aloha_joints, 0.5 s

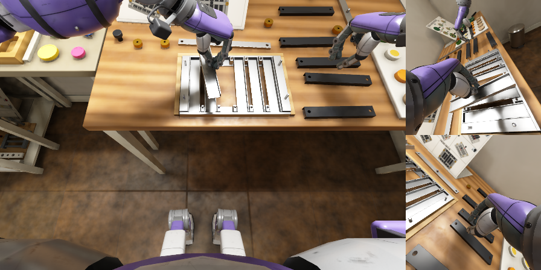R joints 124 85 -114 118 67 -44 30, 464 -332 87, 1 1 -100, 98 22 1, 13, tips 16 33 125, 23 60 126, 6 60 125, -10 40 66. L joints 99 35 -83 106 83 -54 -6, 454 -26 88, -1 -3 -100, -26 97 -2, 0, tips 14 -43 124, 25 -52 125, 5 -54 125, -10 -43 56. Torso joints 456. Base. Head 0 69. Camera 131 0 436, 36 0 -93, 0 -100 0
[1.719, 0.605, -1.452, 1.852, 1.445, -0.940, -0.098, 0.00, 0.014, -0.043, 0.124, 0.025, -0.052, 0.125, 0.005, -0.054, 0.125, -0.010, -0.043, 0.056, 2.170, 1.480, -1.990, 2.057, 1.171, -0.768, 0.523, 0.13, 0.016, 0.033, 0.125, 0.023, 0.060, 0.126, 0.006, 0.060, 0.125, -0.010, 0.040, 0.066, 0.456, 0.000, 0.000, 0.000, -0.001, 1.200]

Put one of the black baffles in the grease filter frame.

[1.659, 0.412, -1.441, 1.618, 1.638, -0.996, -0.546, 0.00, 0.021, -0.081, 0.101, 0.018, -0.032, 0.114, 0.005, -0.036, 0.114, -0.010, -0.043, 0.056, 2.088, 1.495, -1.999, 2.000, 0.963, -0.776, 0.829, 0.13, 0.015, 0.032, 0.125, 0.023, 0.060, 0.126, 0.006, 0.060, 0.125, -0.010, 0.040, 0.065, 0.456, 0.000, 0.000, 0.000, -0.001, 1.200]
